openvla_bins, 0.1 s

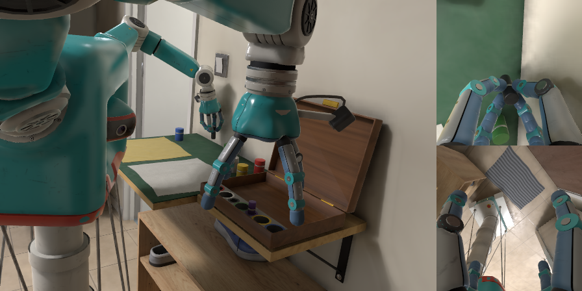R 49 58 475, -9 96 28, -84 8 -54, 126, tips 0 -73 123, 72 0 123, 0 72 123, -72 0 123. L -19 -64 1445, 14 89 43, 21 -45 87, 14, tips 0 14 122, 14 0 123, 0 -13 123, -13 0 123. Base. Camera 427, 8 -95 -29

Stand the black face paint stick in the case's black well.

128 128 128 128 128 128 255 128 128 128 128 128 128 128 128 128 128 128 128 130 121 113 128 128 128 0 128 128 128 128 128 128 128 128 128 128 128 128 128 128 128
